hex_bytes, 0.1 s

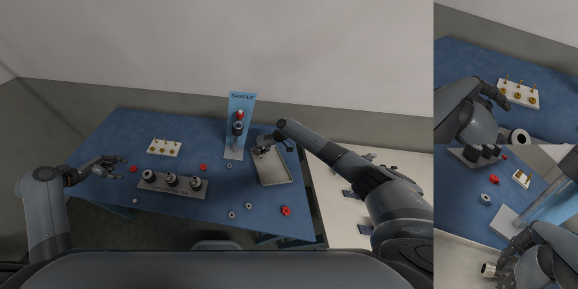R 236 663 462, 0 100 0, -98 0 22, 2, tips 15 33 123, 25 59 124, 6 44 69, -13 40 62. L -396 533 289, 74 66 11, 28 -16 -95, 35, tips 17 -11 124, 27 -81 125, 6 -44 75, -13 -40 67. Base. Head 0 52. Camera 697, 0 79 62, 100 0 0

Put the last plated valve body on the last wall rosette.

8217E17BD80180071AFFF800800800800800800800800800800800800800800800800800800A41800800800800800800800800800800800800800800800800800
